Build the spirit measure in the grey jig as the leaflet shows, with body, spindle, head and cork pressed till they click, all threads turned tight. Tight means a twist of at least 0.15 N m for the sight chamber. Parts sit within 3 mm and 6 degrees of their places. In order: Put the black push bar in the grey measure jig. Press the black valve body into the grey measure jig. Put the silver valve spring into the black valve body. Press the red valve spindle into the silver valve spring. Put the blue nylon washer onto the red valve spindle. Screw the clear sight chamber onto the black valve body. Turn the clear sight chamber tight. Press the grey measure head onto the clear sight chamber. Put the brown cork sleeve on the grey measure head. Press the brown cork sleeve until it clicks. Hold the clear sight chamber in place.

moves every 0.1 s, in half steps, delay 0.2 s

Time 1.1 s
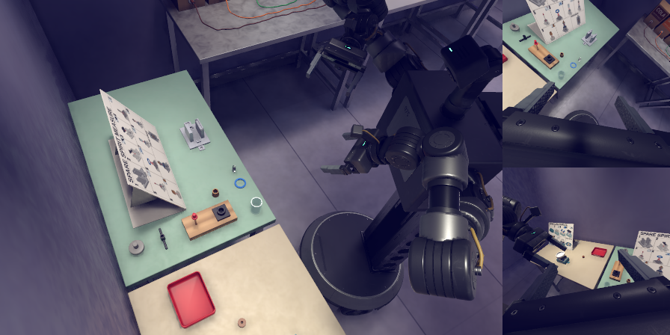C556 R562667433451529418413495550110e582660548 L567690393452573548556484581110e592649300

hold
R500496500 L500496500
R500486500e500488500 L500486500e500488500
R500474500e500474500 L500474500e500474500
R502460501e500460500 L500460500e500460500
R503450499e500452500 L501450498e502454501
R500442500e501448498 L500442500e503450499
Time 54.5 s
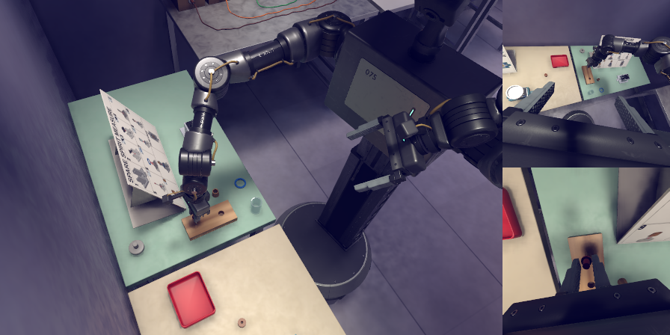C556 R469771383493600495445500584014e483670438 L562649356433573510498484599110e636608295

R500494500
R500484500
R499466502
R497446508500502500500
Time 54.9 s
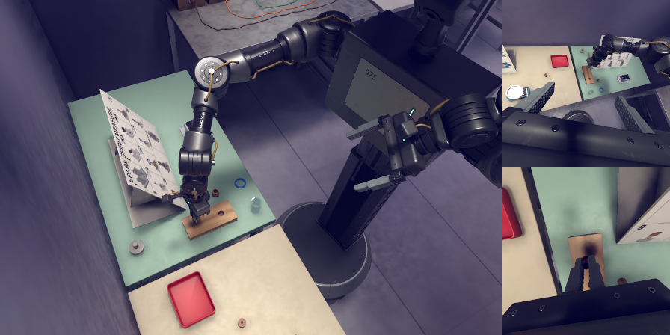C556 R469770383493600495445500584010e483670438 L561649356433573510498484599110e636608295

R490438522500504500500
R480440546500508500500
R465454575501512498500
R457468596501514498500
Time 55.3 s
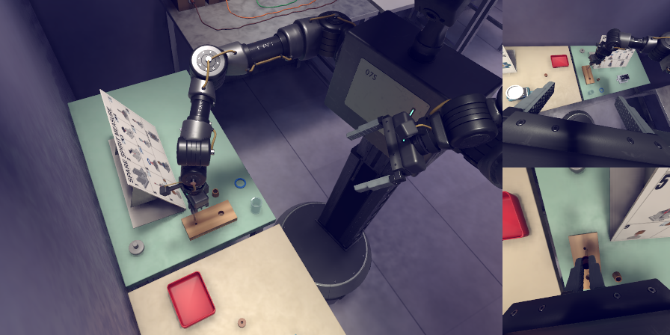C556 R468760385492600495447500585010e480664441 L562649355433573511498484599110e636608295

R450478606500516500500e477478597
R451482609500516500500e480480597
R450482606500516500500e490480593
R454482601500516500500
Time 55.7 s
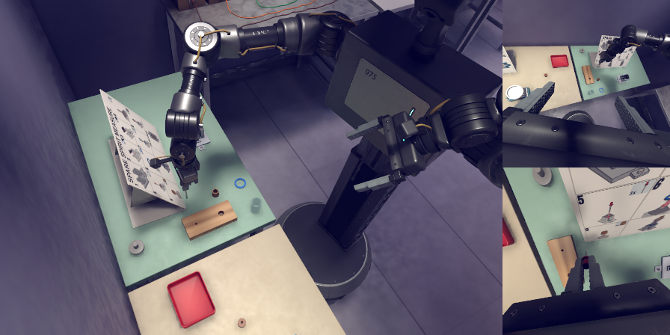C556 R459754404492600496456500590010e475658458 L561649356433573511498484599110e636608295

R462484585500514500500
R471488563500510500500
R483494537501506498500
R493498515
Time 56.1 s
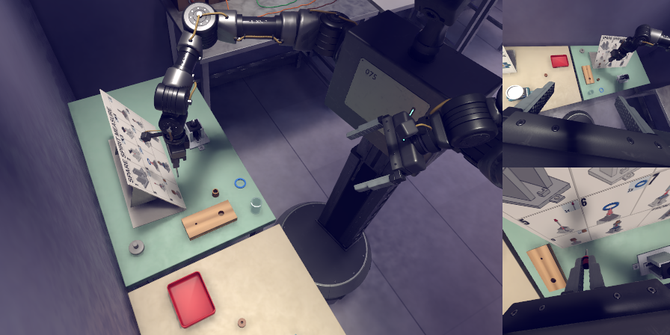C556 R450750423491600497465500594010e473655476 L562649356433573510498484599110e636608295

hold
hold
hold
B499500499
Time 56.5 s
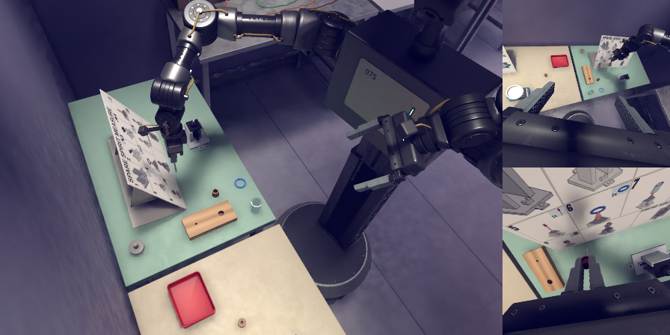C556 R449750426492600497467500594010e473655479 L561649356433573510498484599110e636608295

B495500489
B487500472
R501498506 B478501453
R503498509499500502500 L503496509 B472501442
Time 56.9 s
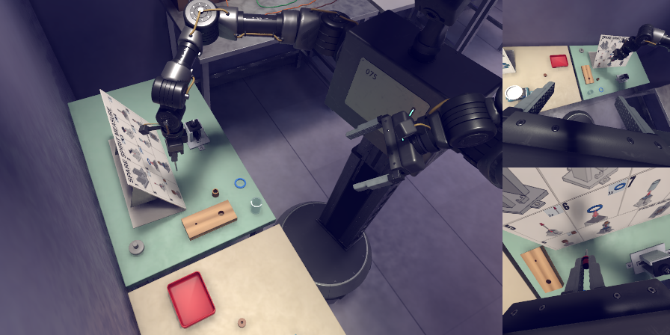C556 R449750429492600498468500595010e474655481 L561649357433573512500484599110e636608296

R506496513 L505496515 B472502441
B476501450
B484501467
R496502488 L497502486
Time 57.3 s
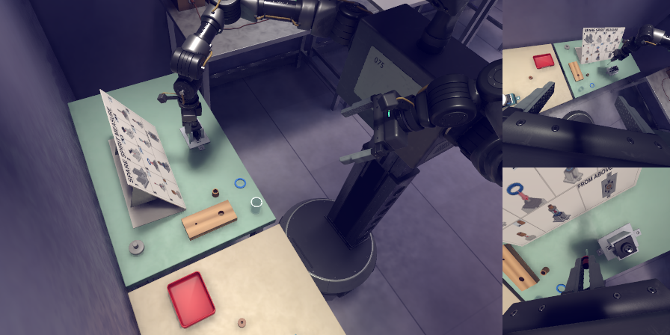C556 R460750463491600499483500599010e490655508 L559649375435573522515484598110e624608301

R494502484 L496504481
hold
hold
hold
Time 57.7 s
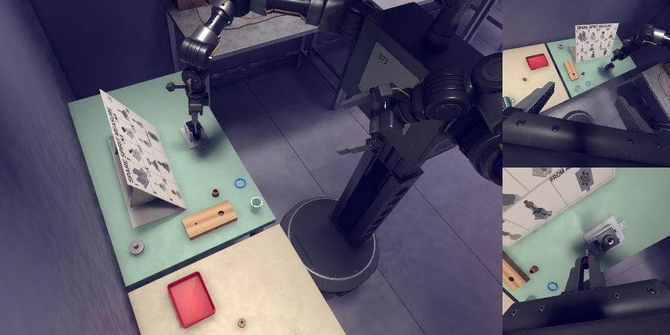C556 R463750470491600499487500599010e498655518 L558649378436573524519484597110e619608304

hold
hold
hold
hold
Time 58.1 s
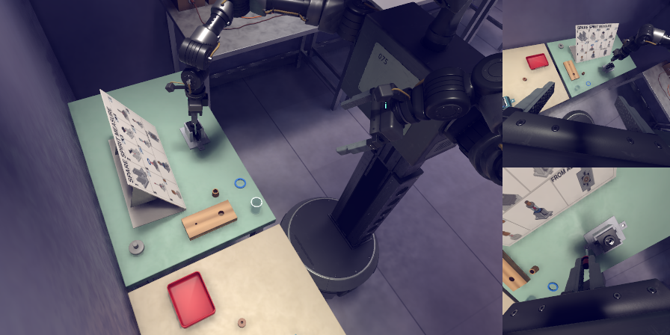C556 R463750470491600499487500599010e498655517 L559649379436573524519484597110e619608303

hold
hold
R502488504
R500476507
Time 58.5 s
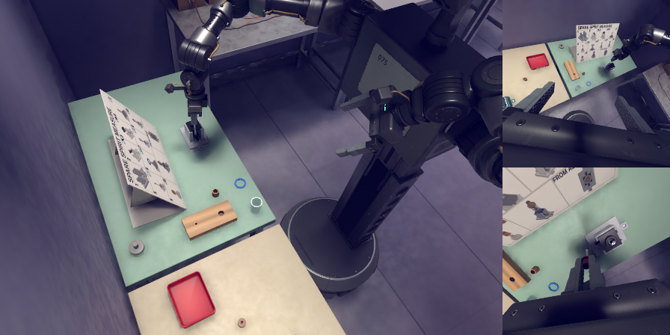C556 R462750469491600499487500599010e498655517 L558649377436573524518484597110e619608304

R495462518500502500500
R493458533500506500500
R490466556500510500500
R487480568500510500500
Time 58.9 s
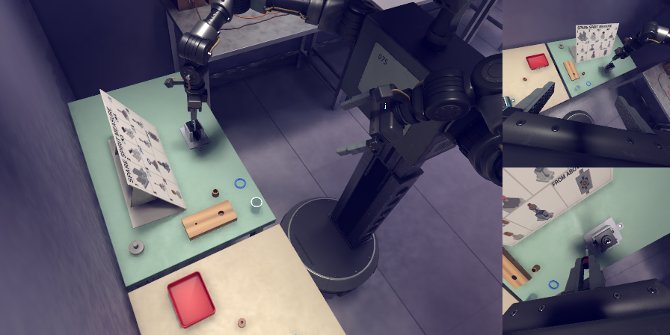C556 R462745472491600499488500599010e498653519 L559649378436573524518484597110e619608304

R489502564500508500500
R491516547500506500500
R495524523
R498520506
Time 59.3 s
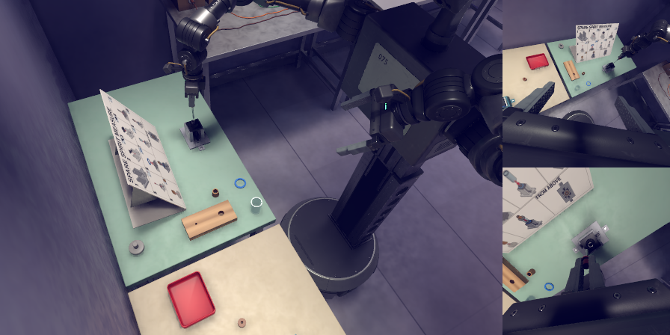C556 R460742484491600499494500600010e501651528 L559649378436573524518484597110e619608303

R501512498500500500500
hold
hold
hold
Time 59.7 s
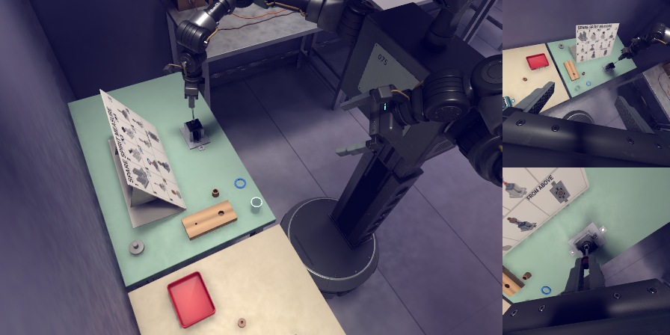C556 R459745486491600500495500600010e501653529 L558649378436573524518484597110e619608304

hold
R497504501499500497500
R496508500
R497520501499500497500
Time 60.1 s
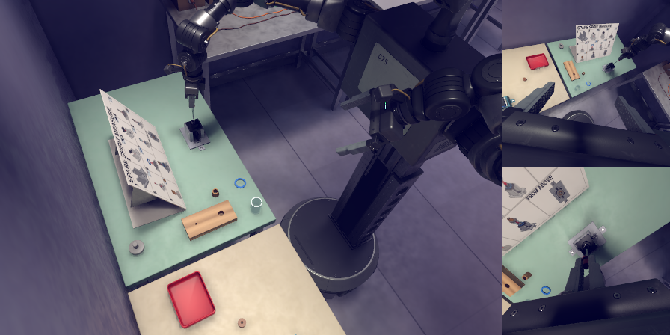C556 R459745486491600499495500600010e502653529 L559649378436573524518484597110e619608304

R498530499499500497500
R499538502
R500538500
R502536501
